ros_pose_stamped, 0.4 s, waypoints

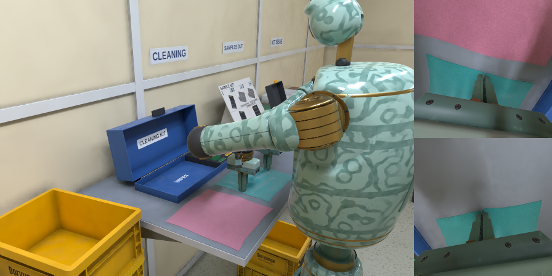R 347 -283 14, 0 0 -100, -100 2 0, 3. L 354 -59 14, 0 -1 -100, 100 0 0, 3. Base. Camera -111 943 587, 50 -80 -32, -85 -53 0
right_pose: {position: {x: 0.3468, y: -0.2832, z: 0.0136}, orientation: {x: -0.701, y: 0.713, z: -0.002, w: 0.001}}
right_gripper: {position: 0.0026}
left_pose: {position: {x: 0.3543, y: -0.0593, z: 0.0137}, orientation: {x: 0.708, y: 0.706, z: -0.001, w: 0.004}}
left_gripper: {position: 0.0028}
base: {forward: 0.0000, left: 0.0000, turn_left: 0.000}

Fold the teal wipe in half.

right_pose: {position: {x: 0.3558, y: -0.2853, z: 0.0941}, orientation: {x: -0.707, y: 0.706, z: -0.027, w: 0.028}}
right_gripper: {position: 0.0051}
left_pose: {position: {x: 0.3603, y: -0.0573, z: 0.0933}, orientation: {x: 0.704, y: 0.708, z: 0.030, w: 0.032}}
left_gripper: {position: 0.0057}
base: {forward: 0.0000, left: -0.0001, turn_left: 0.000}
